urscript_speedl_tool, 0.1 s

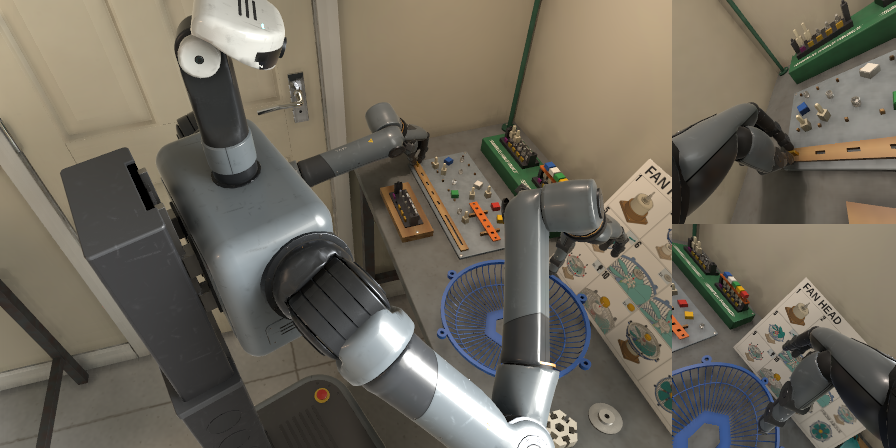R 390 704 574, 0 100 0, 86 0 51, 96, tips 17 -13 122, 29 106 123, 6 107 125, -18 107 121. L 165 875 1085, 5 100 7, -74 9 -67, 0, tips 16 -39 124, 24 -54 125, 6 -43 75, -13 -40 66. Base. Camera 897, -5 72 69, 100 7 0

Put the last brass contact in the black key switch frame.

speedl(in_tool([0.000, 0.000, 0.000, 0.00, 0.00, 0.00]), a=5) # right
rq_move(0) # right
set_thumb([0.000, 0.000, 0.000]) # right
set_index([0.000, 0.000, 0.000]) # right
set_middle([0.000, 0.000, 0.000]) # right
set_ring([0.000, 0.000, 0.000]) # right
speedl(in_tool([0.000, -0.001, -0.022, 0.00, 0.00, 0.00]), a=5) # left
rq_move(255) # left
set_thumb([-0.001, -0.010, -0.002]) # left
set_index([0.000, 0.000, 0.000]) # left
set_middle([0.000, 0.000, 0.000]) # left
set_ring([0.000, 0.000, 0.000]) # left
set_base([0.000, 0.000, 0.00])
